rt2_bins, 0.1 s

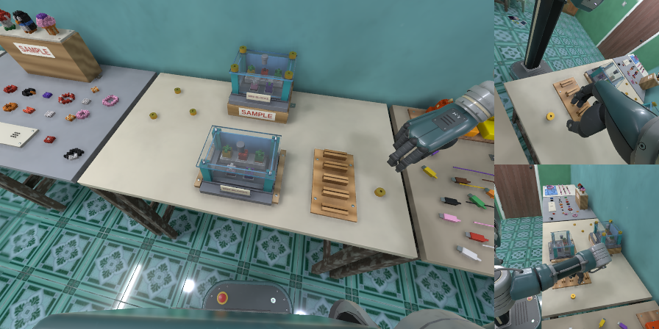R 407 -364 137, 1 0 -100, -35 94 0, 34, tips 15 22 125, 24 71 126, 7 71 125, -10 40 66, -21 39 59. Base. Head 2 57. Camera 122 -3 542, 55 2 -84, 4 -100 0

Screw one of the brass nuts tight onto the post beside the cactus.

0 128 128 121 128 128 128 165 128 128 128 128 128 128 128 128 128 128 128 128 128 128 128 128 128 128 128 128
